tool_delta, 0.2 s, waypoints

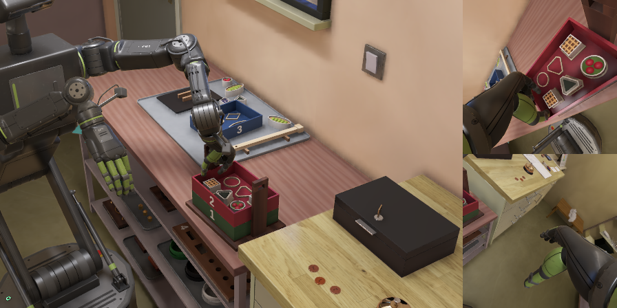R -276 834 1209, 0 100 0, 65 0 -76, 96, tips 15 -12 123, 21 106 124, 4 106 125, -13 107 122, -28 104 102. L -49 972 1439, -38 92 7, -78 -28 -56, 27, tips 15 -18 124, 14 -76 125, 6 -44 74, -10 -40 66, -21 -39 60. Base. Camera 1108, 0 54 84, 100 0 0

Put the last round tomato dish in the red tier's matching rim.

R500500500 L498503491500500500506t500504500i500495500m500500500r500500500l500500500 B500500500
